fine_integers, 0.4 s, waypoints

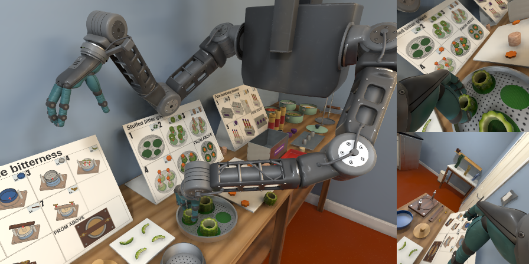R 621 -265 1224, 0 0 -100, 100 0 0, 96, tips 15 -12 123, 21 106 124, 4 106 125, -13 107 122. L 417 -105 875, -1 1 -100, 46 89 0, 41, tips 15 -18 124, 24 -73 125, 6 -75 126, -10 -42 56. Camera 888 315 1427, -71 -58 -40, -63 77 0
62142,-26465,122376,-22214,-22213,-1,9600,1493,-1206,12306,2112,10567,12423,394,10635,12532,-1255,10671,12162,41730,-10532,87502,-7424,-30426,-48,4130,1496,-1763,12429,2369,-7333,12537,620,-7452,12553,-995,-4200,5622

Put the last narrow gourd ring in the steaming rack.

62146,-26470,122414,-22214,-22213,-2,9600,1492,-1200,12307,2112,10562,12425,393,10631,12533,-1256,10666,12164,38404,-8055,90516,-6673,-30640,443,5706,1496,-1063,12429,2369,-8233,12537,622,-8247,12563,-989,-4006,6534
